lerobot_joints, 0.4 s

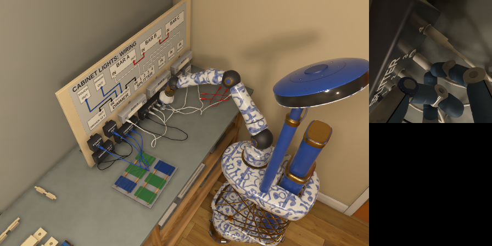R joints 22 46 38 79 -38 41 -160, 707 13 49, 41 4 -91, -91 -7 -41, 14, tips 0 28 102, 7 5 144, -7 4 144. Torso joints 477. Base. Camera -147 976 1360, 38 -53 -76, -82 -57 0
{"j1.pos": 22.4, "j2.pos": 46.3, "j3.pos": 37.6, "j4.pos": 79.1, "j5.pos": -37.8, "j6.pos": 41.4, "j7.pos": -159.9, "grip.pos": 10, "thumb_x.pos": 0.0, "thumb_y.pos": 28.4, "thumb_z.pos": 102.0, "index_x.pos": 7.0, "index_y.pos": 5.2, "index_z.pos": 143.5, "middle_x.pos": -6.9, "middle_y.pos": 4.0, "middle_z.pos": 143.7, "t1.pos": 476.7, "forward.pos": 0.0, "left.pos": 0.0, "turn_left.pos": 0.0}

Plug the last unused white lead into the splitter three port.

{"j1.pos": 21.0, "j2.pos": 48.8, "j3.pos": 37.7, "j4.pos": 73.8, "j5.pos": -37.8, "j6.pos": 43.7, "j7.pos": -161.3, "grip.pos": 2, "thumb_x.pos": 0.0, "thumb_y.pos": 28.4, "thumb_z.pos": 101.6, "index_x.pos": -4.7, "index_y.pos": -0.6, "index_z.pos": 136.1, "middle_x.pos": 6.4, "middle_y.pos": -1.5, "middle_z.pos": 135.1, "t1.pos": 476.7, "forward.pos": 0.1, "left.pos": 0.0, "turn_left.pos": 0.0}
